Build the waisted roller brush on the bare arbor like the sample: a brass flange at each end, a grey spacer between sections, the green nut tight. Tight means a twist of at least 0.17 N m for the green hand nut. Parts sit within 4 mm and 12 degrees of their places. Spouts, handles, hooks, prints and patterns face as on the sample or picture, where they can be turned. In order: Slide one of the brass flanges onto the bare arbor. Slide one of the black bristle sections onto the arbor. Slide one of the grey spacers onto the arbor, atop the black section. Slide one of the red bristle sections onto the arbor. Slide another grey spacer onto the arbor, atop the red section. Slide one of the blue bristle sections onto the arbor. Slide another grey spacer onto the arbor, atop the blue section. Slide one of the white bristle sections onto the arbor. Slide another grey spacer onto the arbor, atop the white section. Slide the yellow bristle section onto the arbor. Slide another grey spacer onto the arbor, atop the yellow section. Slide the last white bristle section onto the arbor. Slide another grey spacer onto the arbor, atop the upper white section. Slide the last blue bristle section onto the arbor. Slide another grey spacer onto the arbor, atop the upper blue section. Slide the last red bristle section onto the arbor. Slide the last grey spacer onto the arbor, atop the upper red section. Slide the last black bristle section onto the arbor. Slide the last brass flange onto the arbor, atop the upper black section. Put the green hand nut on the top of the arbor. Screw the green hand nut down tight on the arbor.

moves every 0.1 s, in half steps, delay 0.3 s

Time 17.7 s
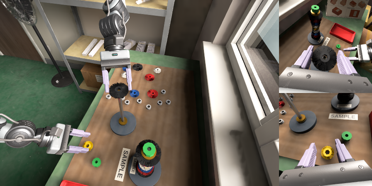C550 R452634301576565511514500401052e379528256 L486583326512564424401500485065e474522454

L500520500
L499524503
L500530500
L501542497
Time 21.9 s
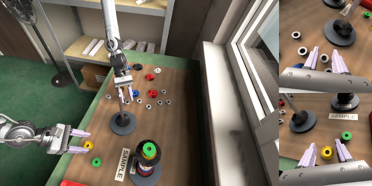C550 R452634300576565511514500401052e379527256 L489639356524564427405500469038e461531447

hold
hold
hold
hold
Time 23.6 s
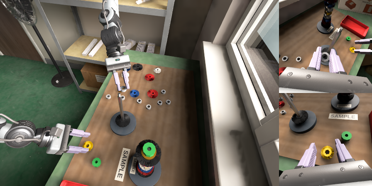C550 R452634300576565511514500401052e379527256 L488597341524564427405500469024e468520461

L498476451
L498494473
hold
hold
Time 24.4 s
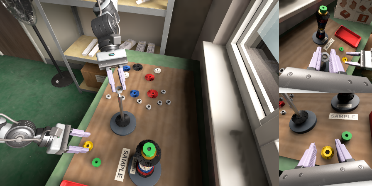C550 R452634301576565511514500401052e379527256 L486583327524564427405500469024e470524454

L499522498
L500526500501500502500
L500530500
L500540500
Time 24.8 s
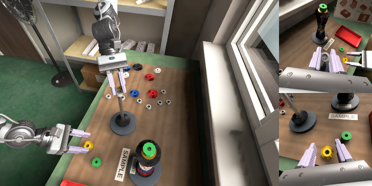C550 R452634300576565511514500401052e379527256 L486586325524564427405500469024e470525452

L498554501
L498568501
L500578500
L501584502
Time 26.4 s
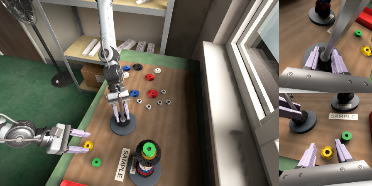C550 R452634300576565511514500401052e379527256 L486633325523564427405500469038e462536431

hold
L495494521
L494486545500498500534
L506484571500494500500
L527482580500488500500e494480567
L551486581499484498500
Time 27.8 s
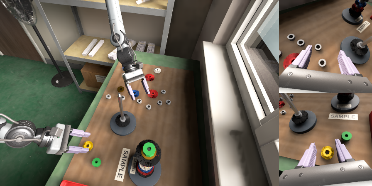C550 R452634300576565511514500401052e379527256 L509629358539564434414500449072e464527452

L528524528500494500500
L511516513
L503506503
hold
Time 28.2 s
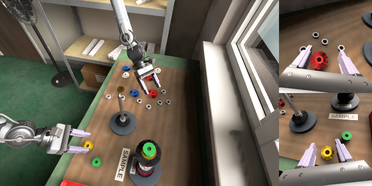C550 R452634301576565511514500401052e379527256 L524633371546564439420500439072e467527451

hold
L500514500
L500528500
L499532498
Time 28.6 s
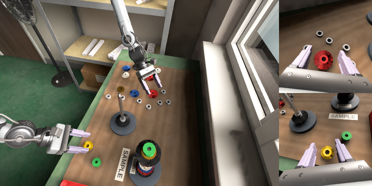C550 R452634300576565511514500401052e379527256 L525635372547564439421500439072e467528450

L499528498502500499478
L500520500
L500510500500500500500
hold
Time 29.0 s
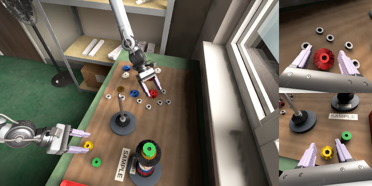C550 R452634300576565511514500401052e379527256 L525640372547564439421500439072e466530445

hold
hold
hold
hold
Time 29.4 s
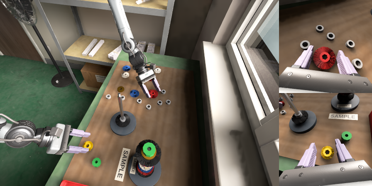C550 R452634300576565511514500401052e379527256 L525642372547564440421500439059e466531442

hold
L497480497500500500490
L493456492500502500500
L482434481500508500500
L472420468500514500500
L464416458500520500500
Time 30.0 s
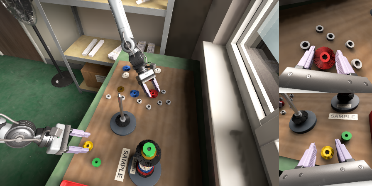C550 R452634300576565511514500401052e379527256 L525640372547564440421500439057e466530444

L460418453498522501500e512468542
L459418450498522501500
L458420448500524500500
L458422448500524500500
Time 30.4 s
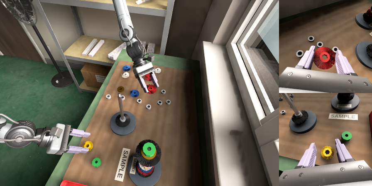C550 R452634300576565511514500401052e379527256 L519624366541565436415501447057e469523457

L458424448498522501500
L453426445498522501500
L452428444500524500500
L451430442500524500500
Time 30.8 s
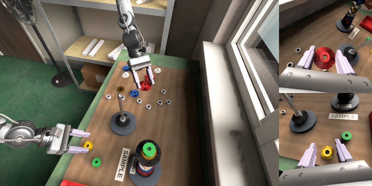C550 R452634300576565511514500401052e379527256 L510606355529565430408500462057e473517463

L451436440500522500500
L445450436500520500500
L444464434500518500500
L454484443
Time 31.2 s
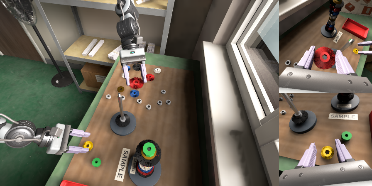C550 R452634300576565511514500401052e379527256 L499590342517565425402500478057e477514463

L467500459498504501500
L481506479
hold
hold
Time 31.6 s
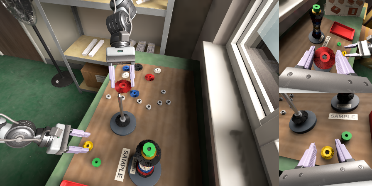C550 R452634300576565511514500401052e379527256 L488582329508565424400501490057e479518456

hold
L500506496
L499512492
L499518492
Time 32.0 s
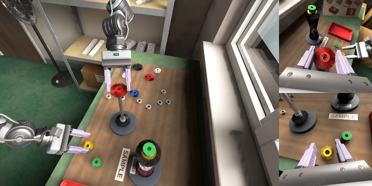C550 R452634300576565511514500401052e379527256 L485583326507564424400500491057e478519454

L499522498
L500524500
L500528500
L500540500
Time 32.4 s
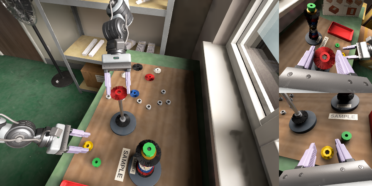C550 R452634300576565511514500401052e379527256 L485586325507564424400500491057e478521452

L500552500
L500564500
L498574501
L498580501
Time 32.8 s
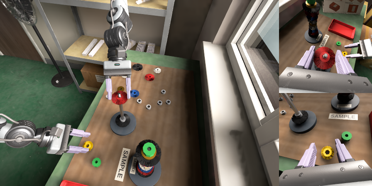C550 R452634300576565511514500401052e379527256 L485594325507564424400500491057e477522451

L501580502
L501578502
L500576500
L500572500
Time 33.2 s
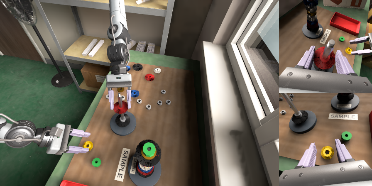C550 R452634300576565511514500401052e379527256 L485610325507564423400500491057e474527445

L500562500502500499516
L500538500
L500516500
hold
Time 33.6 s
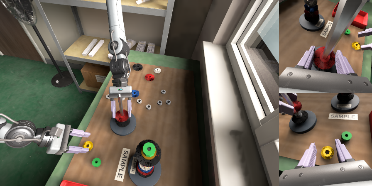C550 R452634300576565511514500401052e379527256 L485627325507564423400500491057e471531436

hold
L501500502
hold
hold
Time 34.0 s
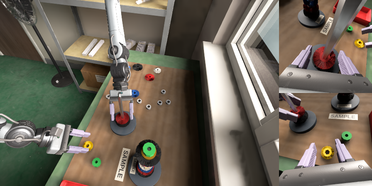C550 R452634300576565511514500401052e379527256 L485630325507564424400500491073e470533432

hold
L499494520
L502486544501498502466
L516484569501492502500
L533484579500486500500e490478568
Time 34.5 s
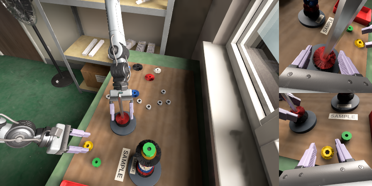C550 R452634300576565511514500401052e379527256 L485630325507564424400500491073e470533432

L551492581498484501500
L565504578498482501500
L569516572499482498500
L558526565499482498500
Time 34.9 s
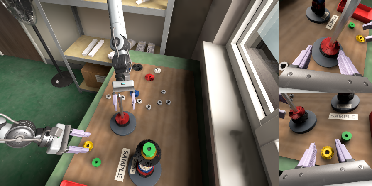C550 R452634300576565511514500401052e379527256 L489627339511565425401500485064e470529444

L536534548500488500500
L517534528500494500500
L508520510500496500500
hold
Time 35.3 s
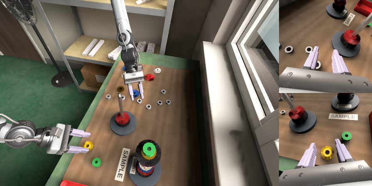C550 R452634300576565511514500401052e379527256 L503630355521564426404500472039e469526450

L501502502
hold
L500502500
L499514498
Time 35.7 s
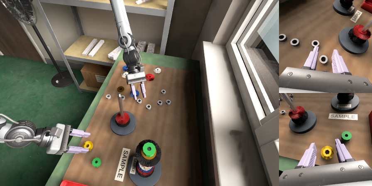C550 R452634300576565511514500401052e379527256 L505635358523564427405499469039e468528449

L499526498
L499530498
L500530500502500499477
L500520500
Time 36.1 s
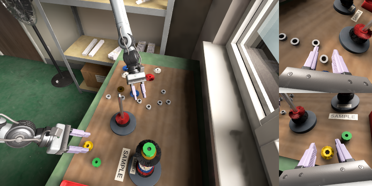C550 R452634301576565511514500401052e379528256 L505636358523564427405500469039e468528447

L500510500
hold
hold
hold
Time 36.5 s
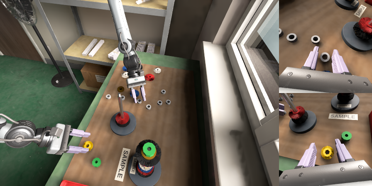C550 R452634300576565511514500401052e379528256 L505642358524565427405500469039e468531442

hold
hold
L500500500500500500490
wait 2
L497478497
L495456493
L493436488
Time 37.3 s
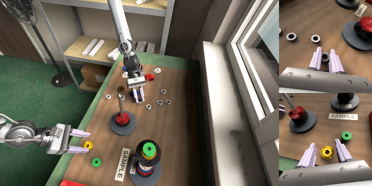C550 R452634300576565511514500401052e379528256 L505642358524565428405500469023e467531441

L487420477498500501500
L482414471
L480414465
L478414461
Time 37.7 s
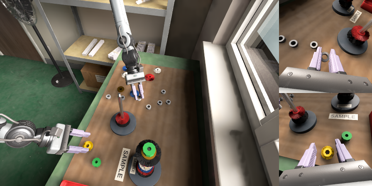C550 R452634301576565511514500401052e379527256 L504631356524565428405500469023e468528449

L478414459e499484524
L475416458
L472418457
L476418456
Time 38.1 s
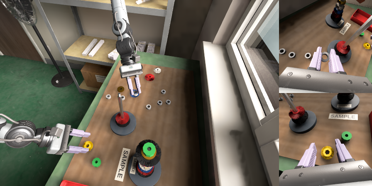C550 R452634300576565511514500401052e379527256 L499612348524565427405500469023e470522458

L475420452
L469428448
L466440447
L471464453
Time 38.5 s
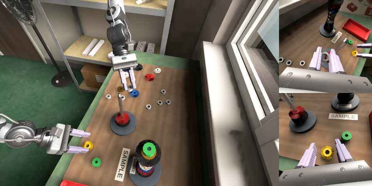C550 R452634300576565511514500401052e379527256 L494594339524565427405500469023e470520460

L479484463
L488494479
hold
hold
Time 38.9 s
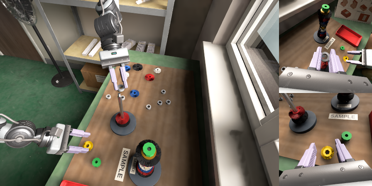C550 R452634300576565511514500401052e379527256 L487583328523565427405500469023e470523456

hold
L500508496
L501516491
L500520494
